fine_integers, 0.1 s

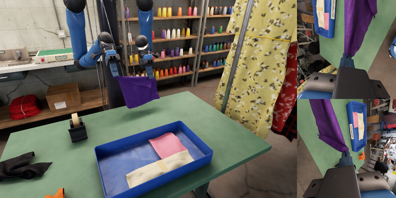R 414 -106 238, 70 0 -71, 71 2 70, 2. L 417 99 191, 60 0 -80, -80 0 -60, 2. Base. Camera 1226 -285 548, -79 36 -49, 42 91 -1
41440,-10607,23780,17452,17850,7167,184,41654,9871,19138,-18504,18518,-6132,200,0,0,0

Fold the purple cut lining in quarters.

39767,-10377,23507,17509,17553,7359,286,39898,10095,18842,-18434,18441,-6225,298,10,-2,0
